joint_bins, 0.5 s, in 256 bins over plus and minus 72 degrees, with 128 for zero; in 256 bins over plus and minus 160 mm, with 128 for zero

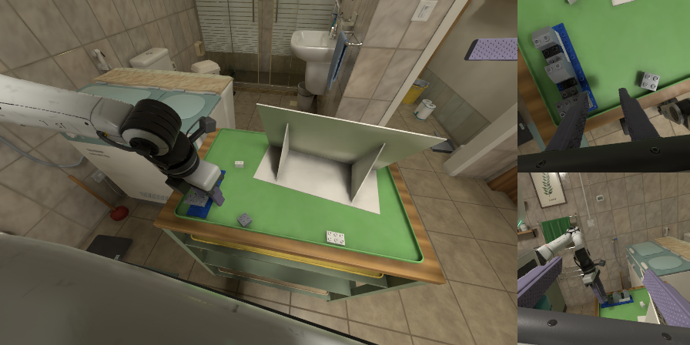R joints 55 51 -11 88 -40 88 -25, 436 -206 448, -3 100 -7, 94 1 -34, 128. L joints 113 59 -116 138 -98 73 69, 352 210 98, 19 -3 -98, -18 -98 -1, 48. Torso joints 395. Base. Head 15 50. Camera 144 20 499, 62 17 -77, 26 -97 0

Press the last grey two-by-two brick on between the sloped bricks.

128 128 128 128 128 128 128 255 118 102 132 122 125 119 120 96 128 128 128 128 128 128
